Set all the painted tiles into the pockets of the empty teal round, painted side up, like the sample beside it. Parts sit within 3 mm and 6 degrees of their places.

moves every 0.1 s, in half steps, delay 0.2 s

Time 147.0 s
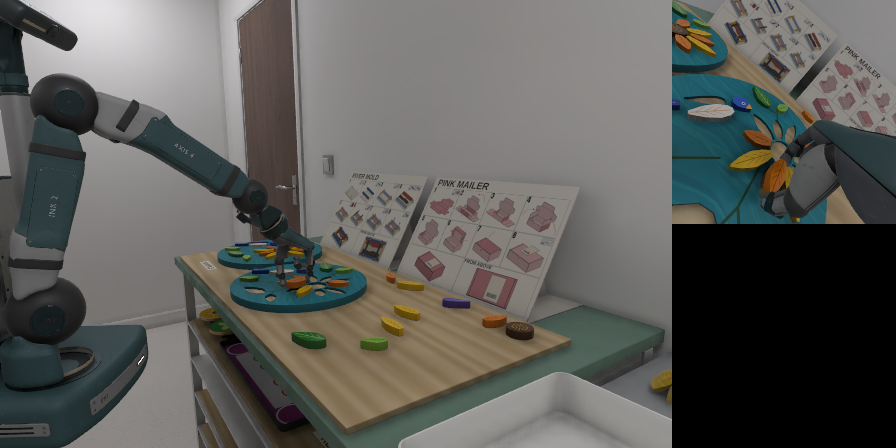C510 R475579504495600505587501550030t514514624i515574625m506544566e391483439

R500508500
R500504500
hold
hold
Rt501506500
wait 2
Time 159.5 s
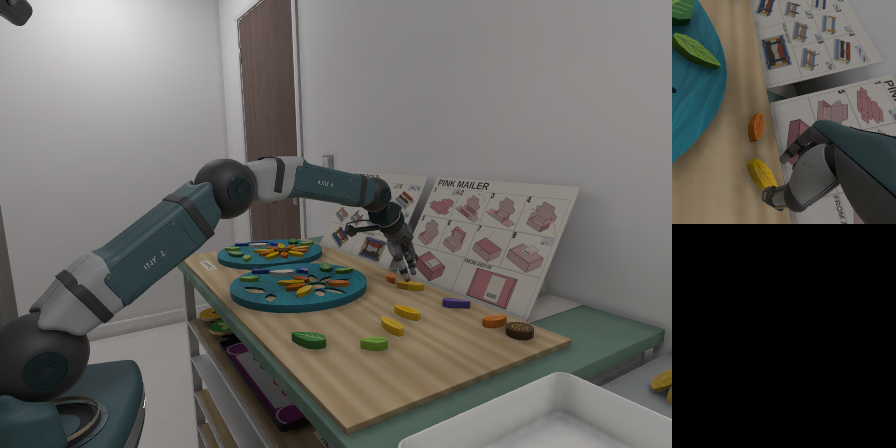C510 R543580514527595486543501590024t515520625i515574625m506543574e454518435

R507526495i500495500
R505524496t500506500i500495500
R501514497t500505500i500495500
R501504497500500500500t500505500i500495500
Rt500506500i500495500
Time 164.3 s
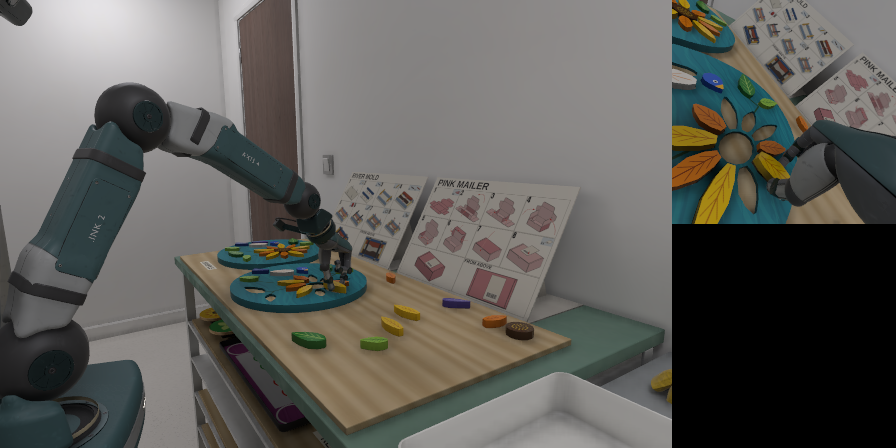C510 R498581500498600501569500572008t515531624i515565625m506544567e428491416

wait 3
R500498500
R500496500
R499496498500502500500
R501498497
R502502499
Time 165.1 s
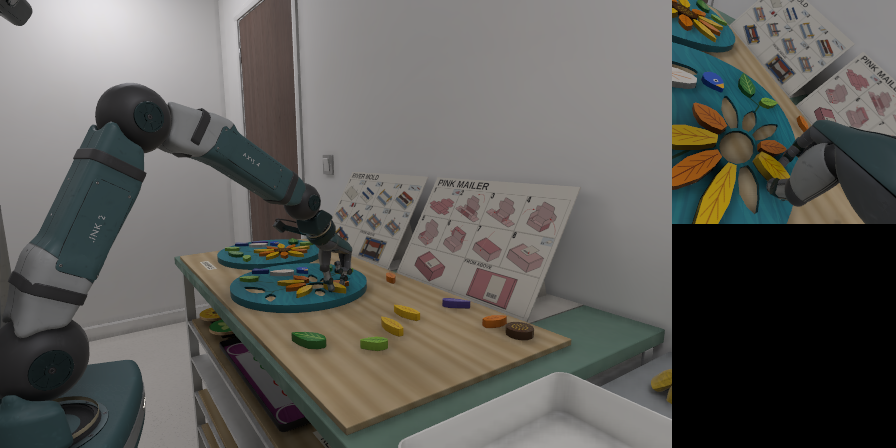C510 R498581500498600501569500572008t515531624i515565625m506544567e428491416

R500504500500500500500
hold
hold
R500502500
hold
R500500500
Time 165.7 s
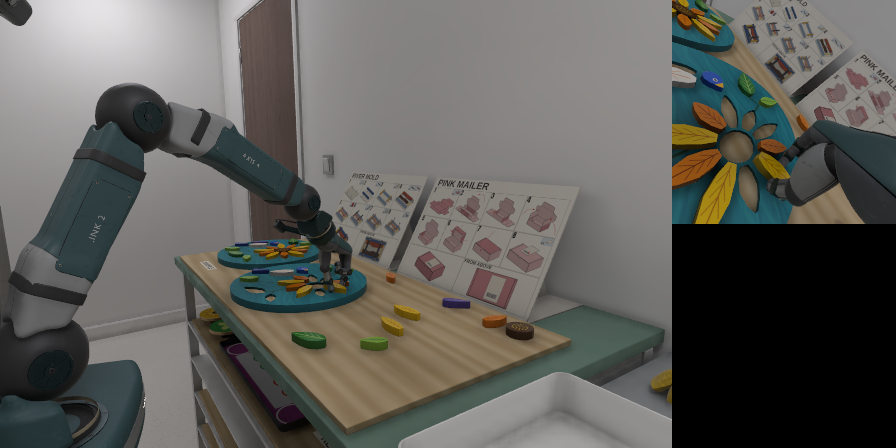C510 R498582499498600501569500572008t515531624i515565625m506544567e428491416

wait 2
Rt500502500i500498500
R500498500t499500500i500499500
Rt500498500i500502500
R500496500t500497500i500503500
R500488500
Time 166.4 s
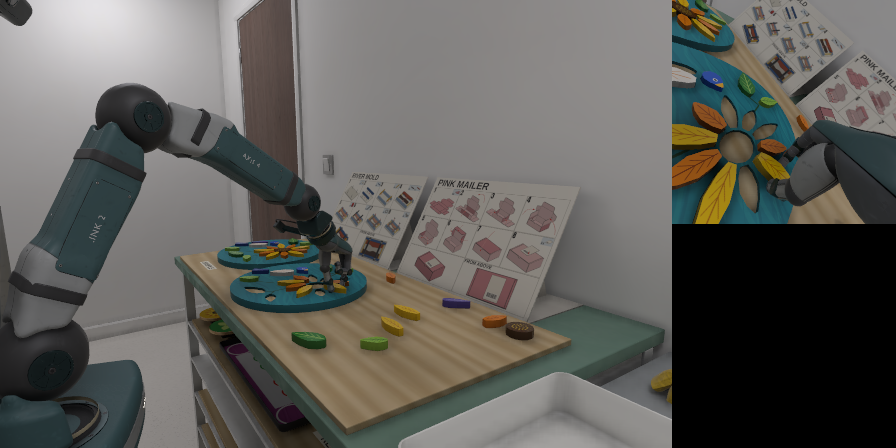C510 R498582499498600501569500572010t514530624i515566625m506544567e428491416

R500478500t500496500i500501500m500500502
R500474500i500501500m500499503
R500476500m500499504
R500486500m500499503
Rt501499500m500500502
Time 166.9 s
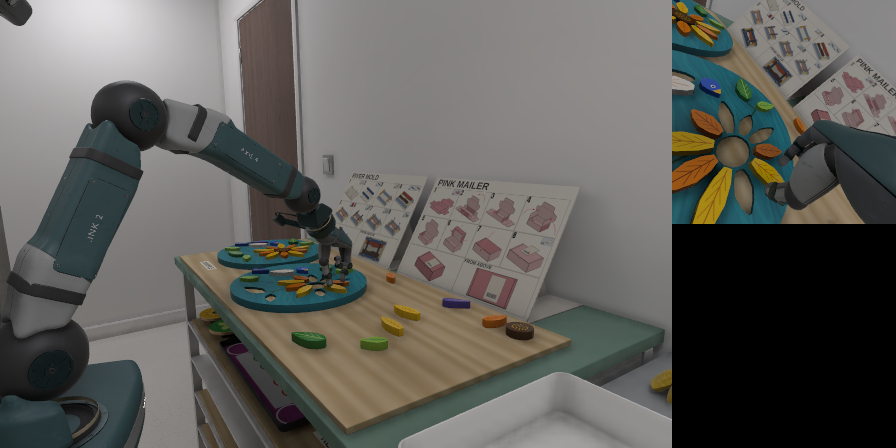C510 R498577500498600501569500572015t514525624i515569625m506543570e427490415

Rm500500502
hold
Rm500501502
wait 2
R496500478499500498500t500489500i500511500m500501501
R490500452497498497500
R485498420493494494500
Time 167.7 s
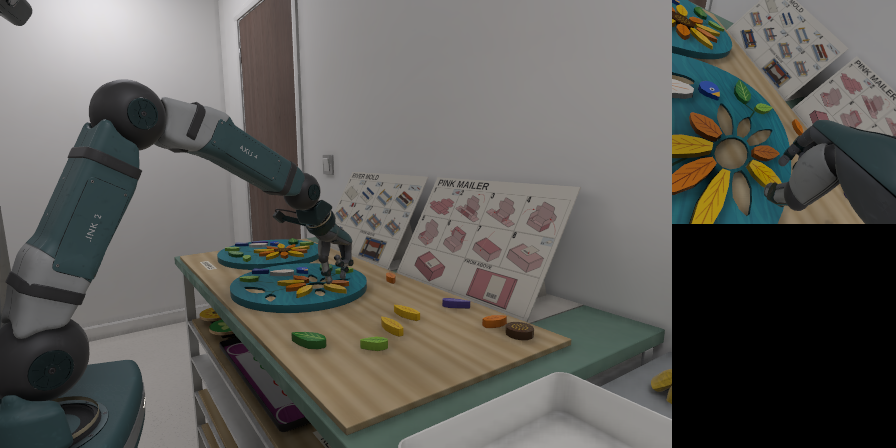C510 R498576498498600501569500572020t515523624i515571625m506543573e426489414

R480498392490494491500
R475498366488494490500
R472500352487494488500
R472500352487496488500
R474502358487500488500
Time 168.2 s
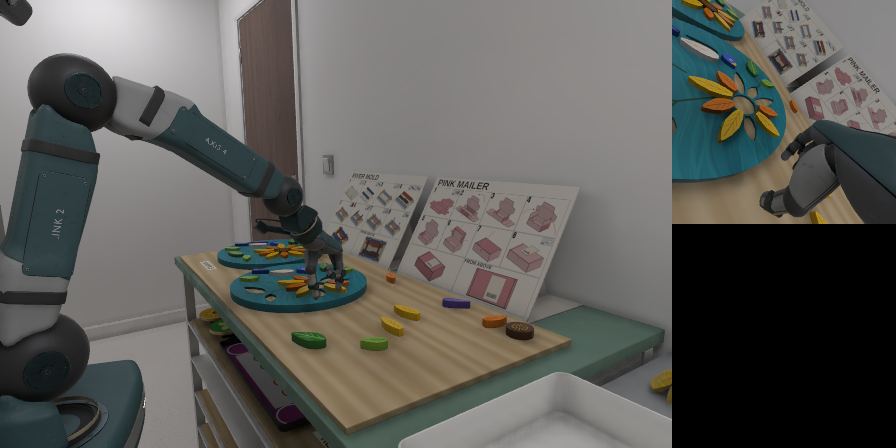C510 R493576472506600494566500575033t515514624i515580625m506544574e417484401

R480508379488502492500
R485514405489502493500
R494516440
R499514470
R502510489498500501500
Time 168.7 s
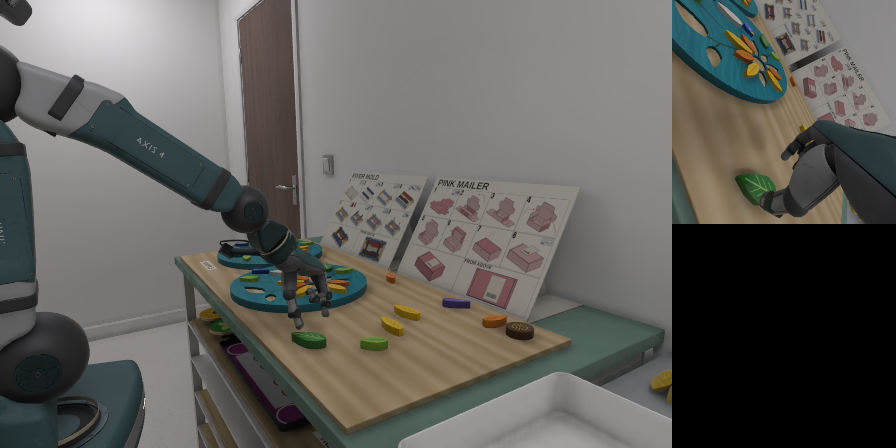C510 R487578442516598485566501575033t515514624i515580625m506544574e399482385

hold
R501500497500500500500
hold
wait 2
R502510499t500506500i500495500
R502520499
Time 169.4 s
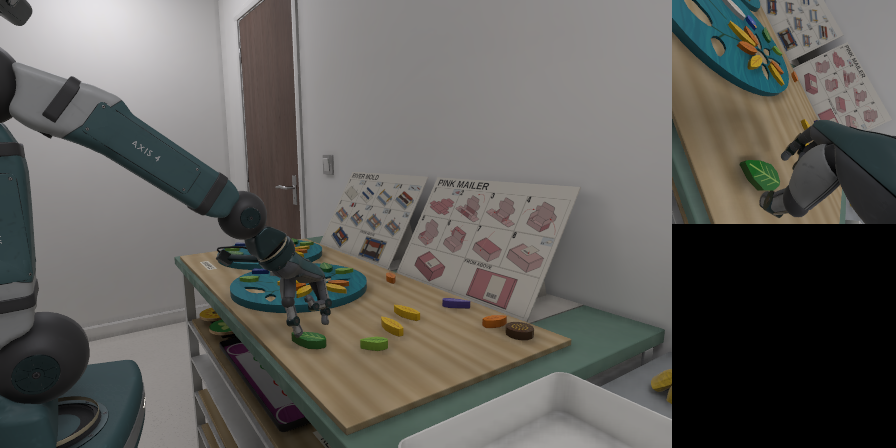C510 R487580440516597484566502575033t515514624i515580625m506544574e398482385

R500524500i500495500
R501520502t500504500i500495500
R501512502t500503500
Rt500503500i500496500
R499500498t500504500i500496500
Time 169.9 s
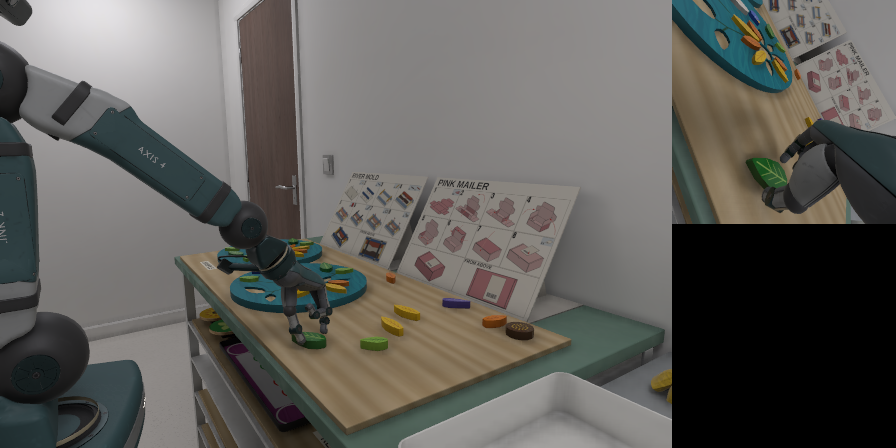C510 R487584440516597484567502575024t515520624i515574625m506544574e401481386

Rt500504500i500496500
R500500500t500504500i500496500
Rt500502500i500497500
R500500500501502502500t500504499i500495499m500500497
R502500499504510505500
R504500499510520509500t500507499i501494499m500500497
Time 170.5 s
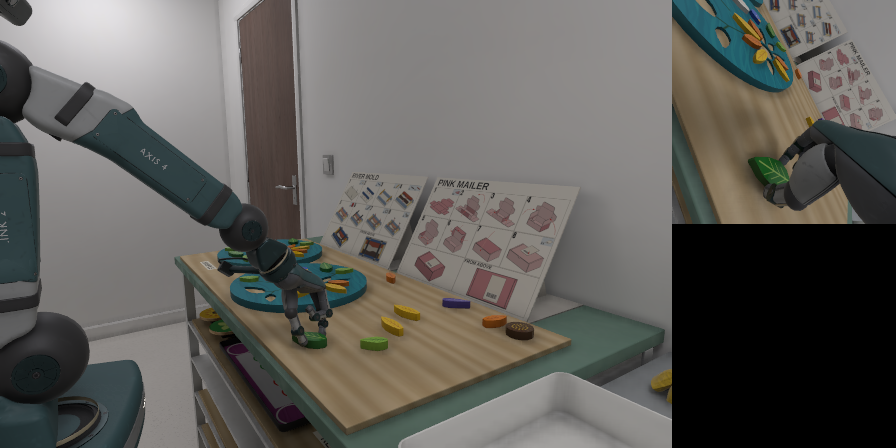C510 R487585440516597484567502575019t515523625i515570626m506544574e401481387

R505500496518536514500m500500497
R504500494527550520500m500500497
R504500494534560521500m500500497
R503502492539566519500
R502502489544566515500
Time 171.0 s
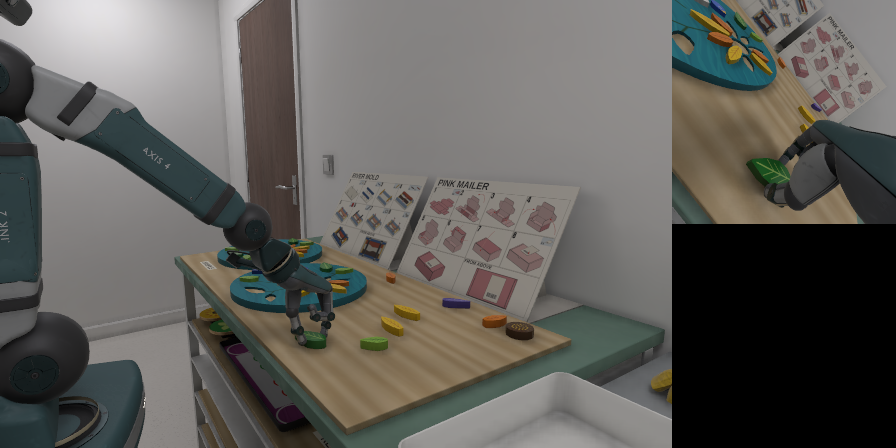C510 R488585440502600495583501556018t515524624i516570626m506544569e401481387

R499504487547564510500
R501504491544556505500
R505504496539544502500
R508500499528528500500
R509496501515514499500
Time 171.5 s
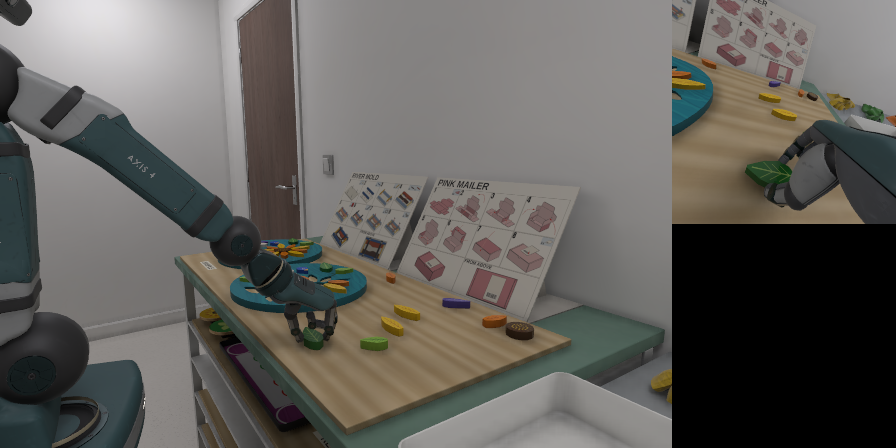C510 R488585439498594535600501502018t515524625i516570626m506544567e398481386

R499482498
R490470495
R480466510500494500500
R475472535498486501500t502505499m500500499
R464484569496476501500
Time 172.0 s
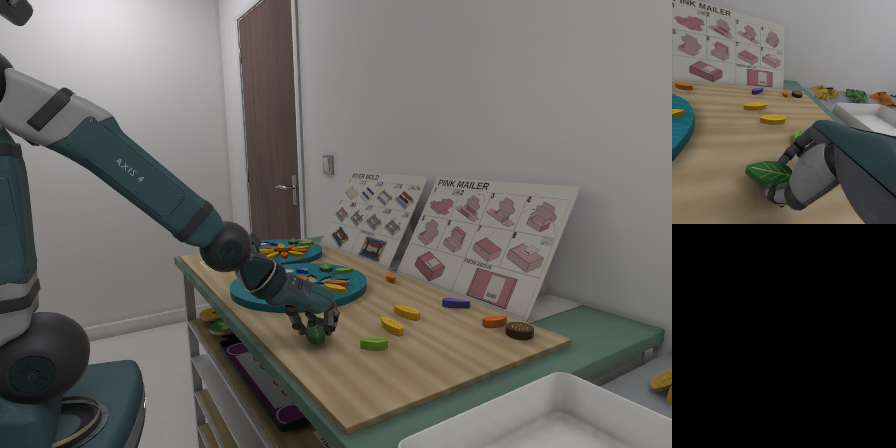C510 R488581439504588547599502489018t515524625i516570626m506544567e395482384

R453492595496466500500
R440498617496460500500
R429498634496456500500
R423500642497454499500
R420500646497456499500
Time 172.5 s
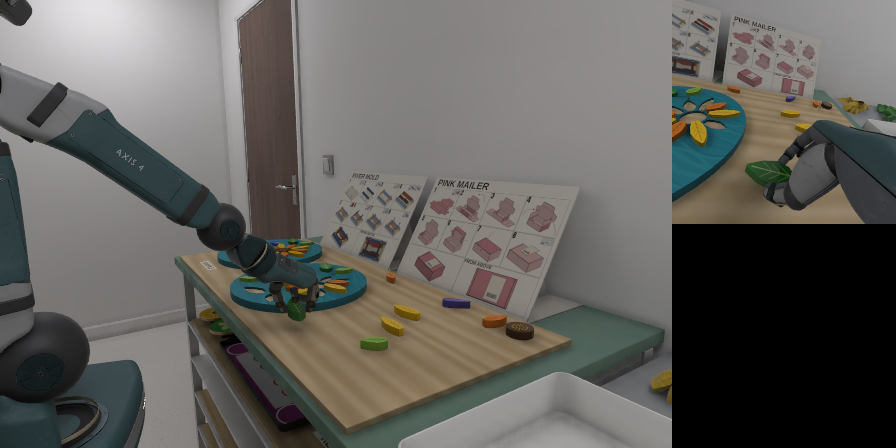C510 R477577458493589544599502513018t516524625i516570626m507544567e396482382

R422500639497460499500
R427500628497464499500
R437500610499472498500
R449502586500478500500
R466504551500488500500
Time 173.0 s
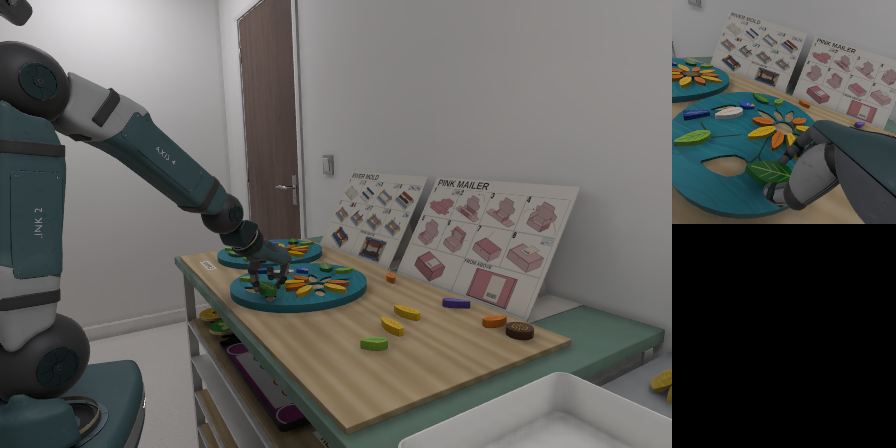C510 R457577495478591534586502550018t516524625i516569626m507544567e408482397

R482504526500494500500
hold
R495502504
hold
hold
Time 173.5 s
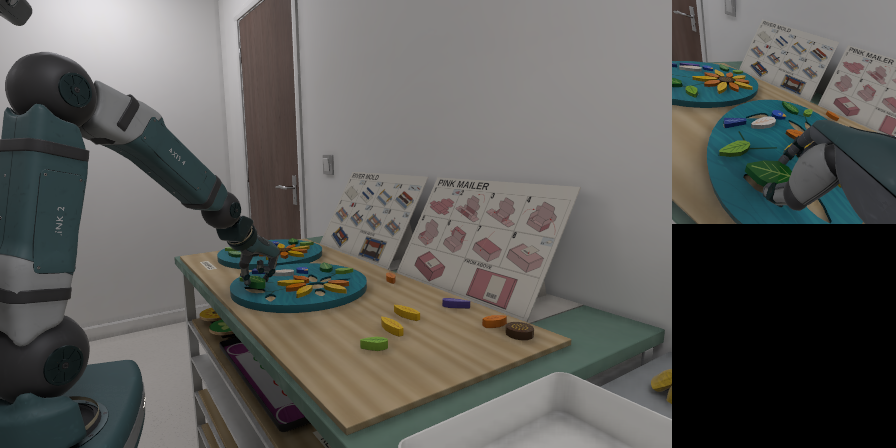C510 R451578504476592532582502557018t516524625i516569626m507544567e409483402

hold
Rt499506499i500494499
hold
hold
R501500497504502500500
R500502496506504500500
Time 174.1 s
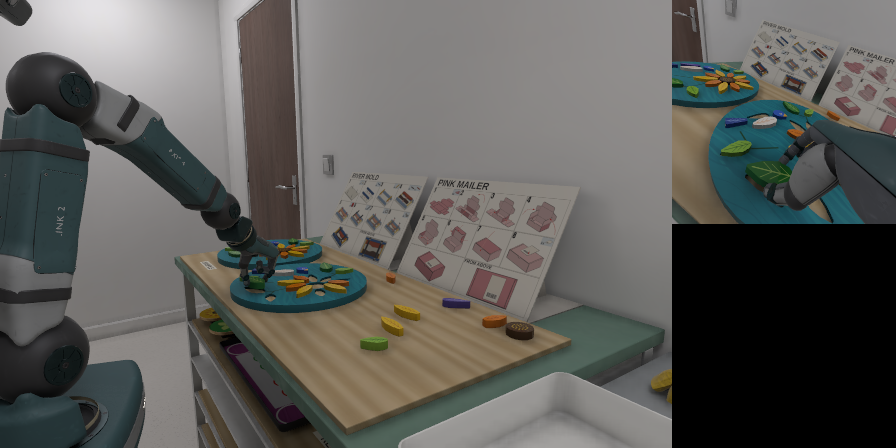C510 R451578505475592532582502557018t515524624i515570626m507544567e409483402

R500506494506504500500
R500510496504502500500
R501512497
R502512499
R500508500
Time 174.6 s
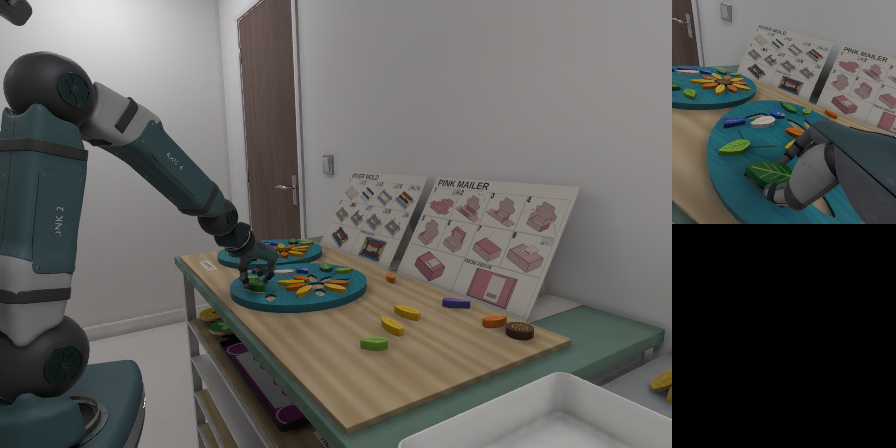C510 R451580504476590536583500555018t515524624i515570626m507544566e409483402

R500506500
hold
hold
hold
hold
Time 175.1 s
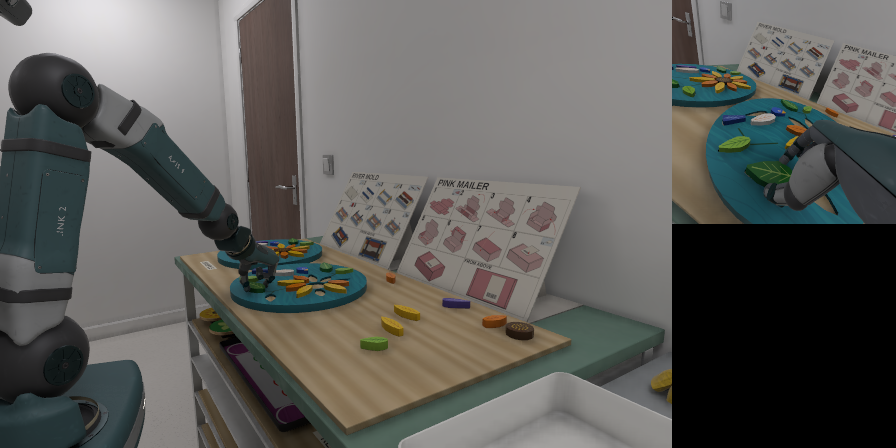C510 R451582504476590536583500555018t515524624i515570626m507544566e410483403

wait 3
R500498500502500499500
R500496500503502501500
R499496498504504500500
R499498498504504500500
R500502500504502500500
hold
R500504500
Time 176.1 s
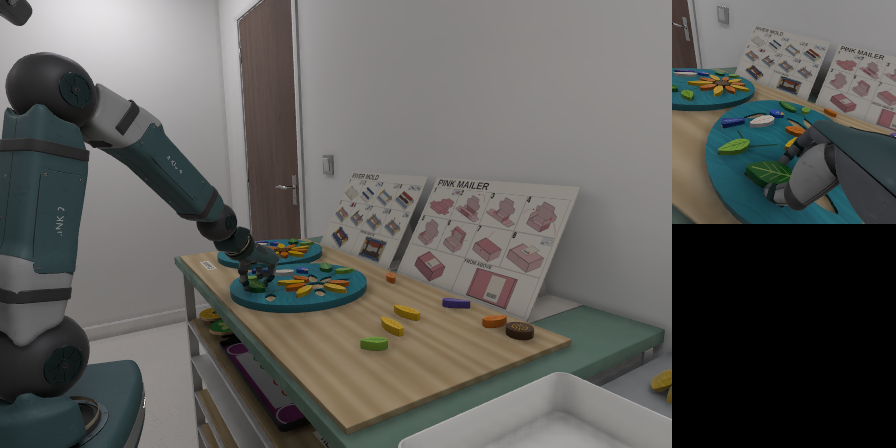C510 R451581504476589539584499554018t515524624i515570626m507544566e409483402

hold
hold
R500502500
hold
hold
hold
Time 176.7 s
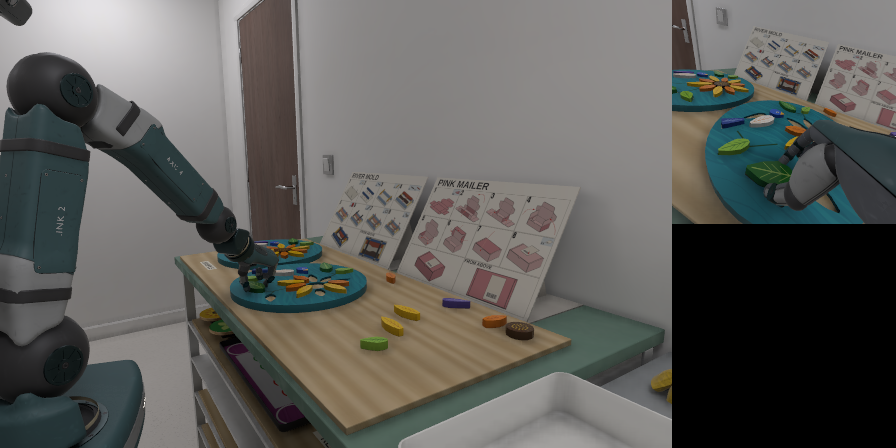C510 R451581504477588540585498553018t515524624i515570626m507544566e410483402

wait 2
Rt500503499i500497499
R500498500t501500500i500499500
R502492499t500498500i500502500
R502484499t500496500i500504500
R505482496500502500500t500490500i501511500m500500502
R510484488t500484500i501516500m500500505
R527490470497506499500t500488500i500512500m500500506
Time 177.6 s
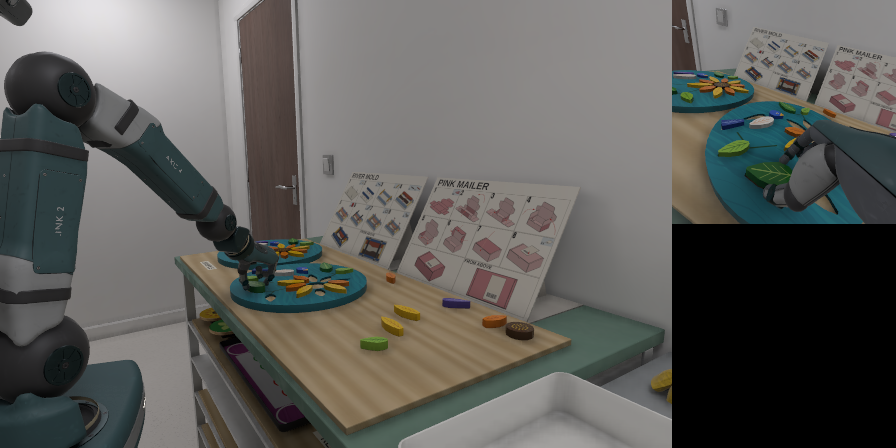C510 R451579504477589540585498553022t515521624i515573626m507544567e409483401

R545494451495510498500m500500505
R563498429493516498500
R577500411491520499500
R593500396490524497500m500500501
R604500386490528497500
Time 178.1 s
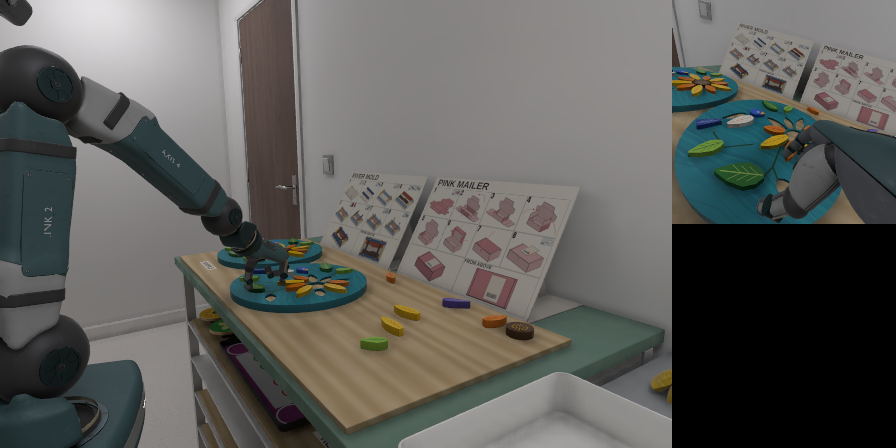C510 R460577494481590539588499547042t515508624i515587626m507544573e407482396

R610500379489530498500
R613500374489532498500
R613500374489532500500
R610500377489530500500
R601500387491526499500
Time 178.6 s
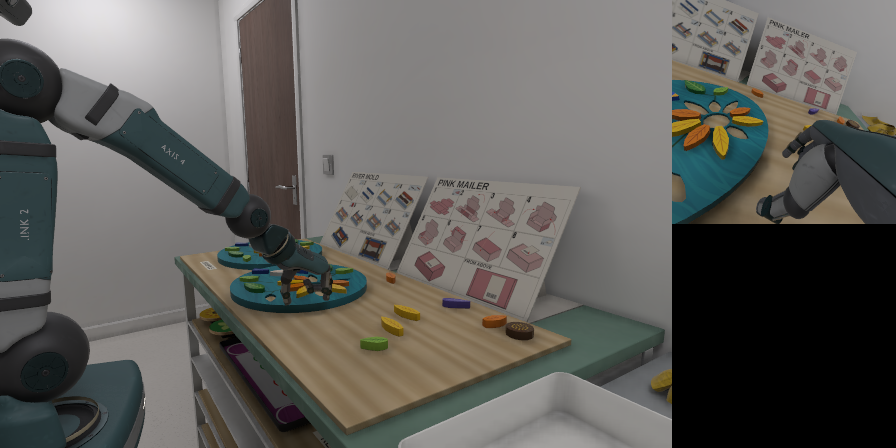C510 R486577466491593535597501523043t515507624i515587626m506544574e406482391

R590500398493524498500
R573504415494518500500
R554510435496514500500
R534512459497508499500
R516510479
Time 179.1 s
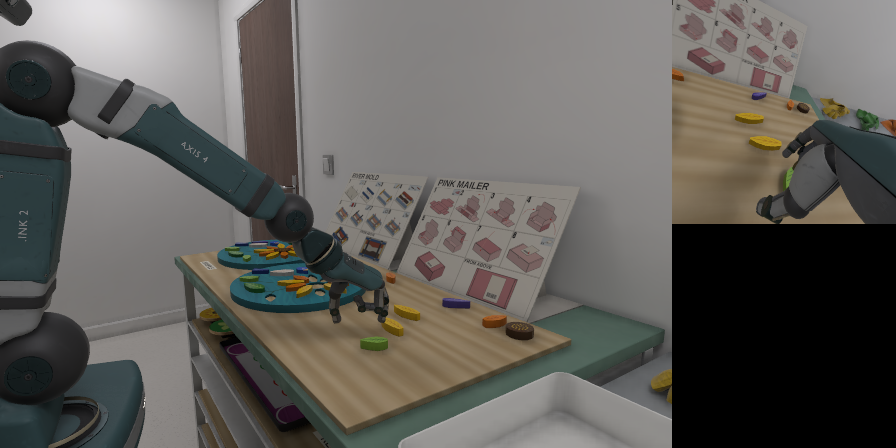C510 R510578440498595530600502500043t515507624i515587626m506544574e412482392

R507506491
hold
R501500497500500500500
hold
hold
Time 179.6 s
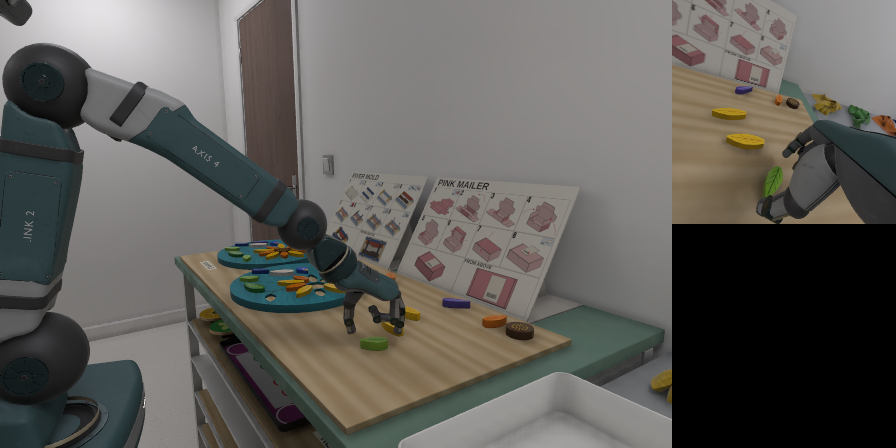C510 R515580434499596529600502497043t515507624i515587626m506544574e416483392

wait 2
R500508500t500504500i500497500
R499518498
R499524498t500504500i500497500
R500522500t500504500i500496500
R500514500
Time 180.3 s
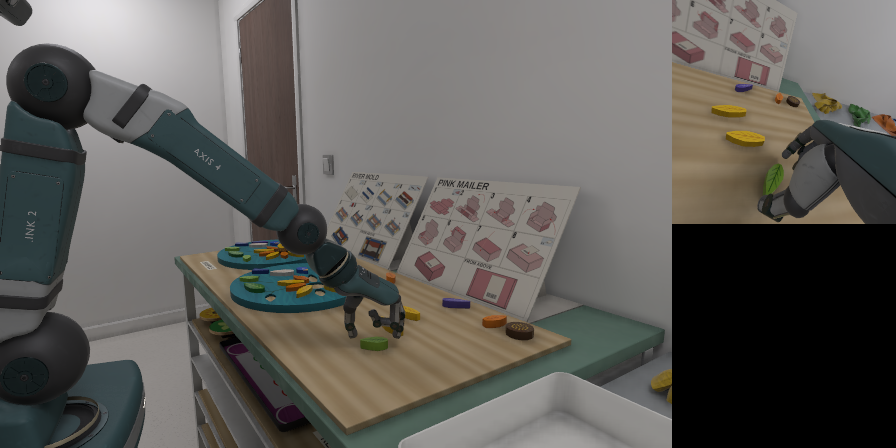C510 R515582434499596528600502497038t515510624i515584626m506544574e417483392

Rt500503500i500496500
Rt500503500i500495500
Rt500503500i500495500
Rt500504500i500495500
Rt500504500i500494500
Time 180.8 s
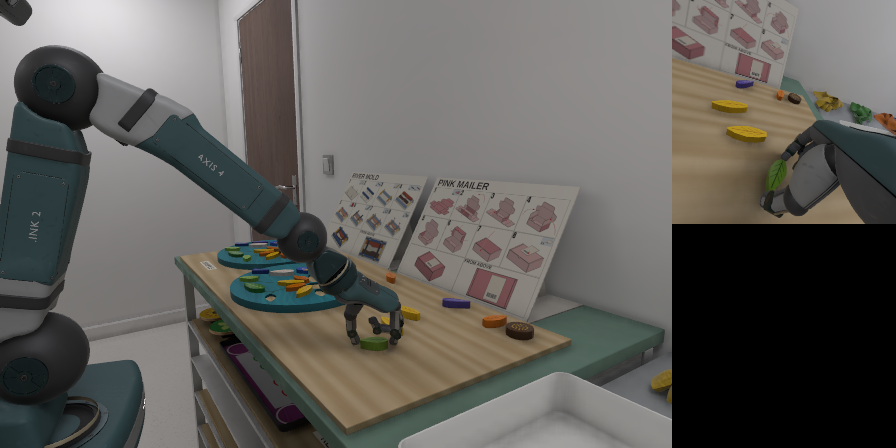C510 R515585434499596528600502497031t515515624i515578626m506544574e418483393

Rt500501500i500496500
Rt501505500i501494499m500500498
R503500501t501505499m500500497
R503500501494492500500t501507499i501493499m500500497
R501500504485482501500m500500497
R500498506476466498500t500507499m500500497
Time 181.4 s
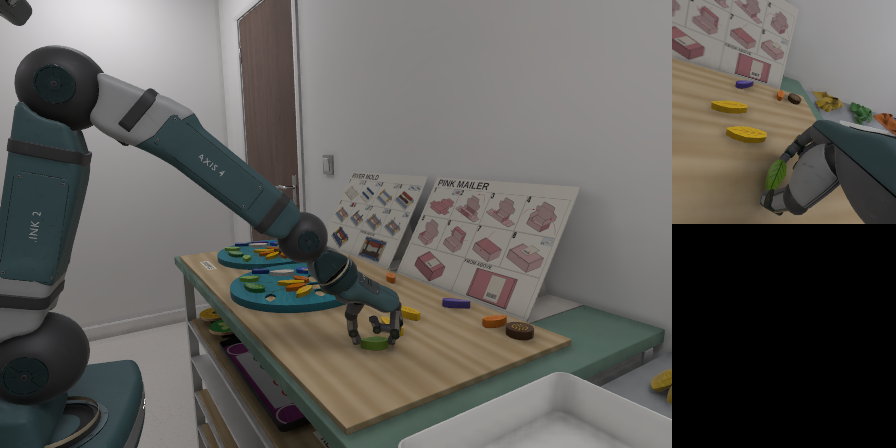C510 R515585434499596528600502497029t515516624i515575626m507544572e419483393

R500498506466452496500m500500497
R498500507460440490500
R497502510458432484500m500500498
R495502508457428478500
R493502509457428471500
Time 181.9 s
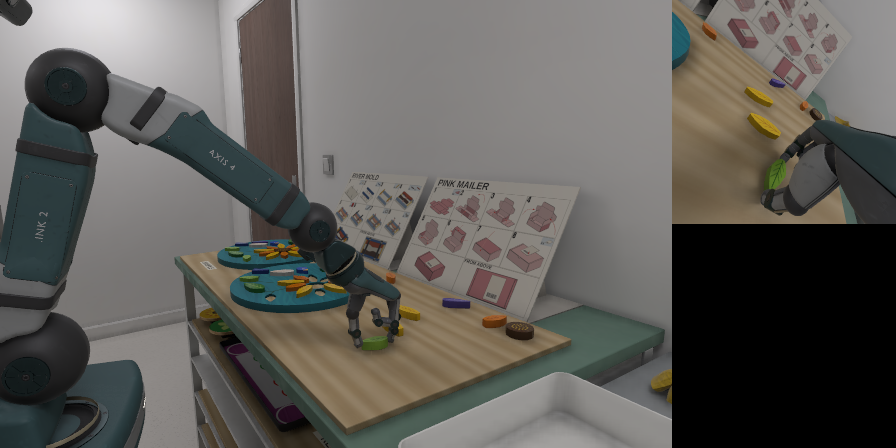C510 R515585434499600499593501537028t515516624i515575626m507544568e420484394

R489504506461432464500
R489506504463436458500
R488506502469446458500
R490504502475460462500
R494500500486476473500
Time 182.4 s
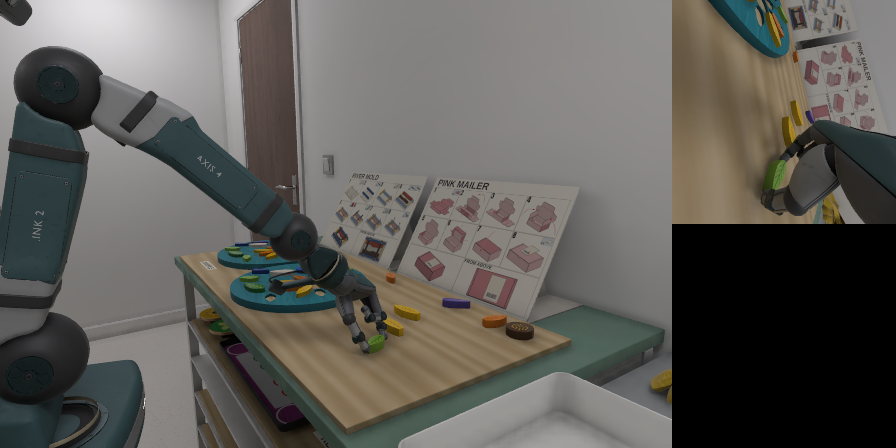C510 R514585435540588473554501584028t515516624i515575626m507544567e417483394

R498494501493490488500
R500480500499496496500
R497468503
R483466517501496502500
R465472537501490502500
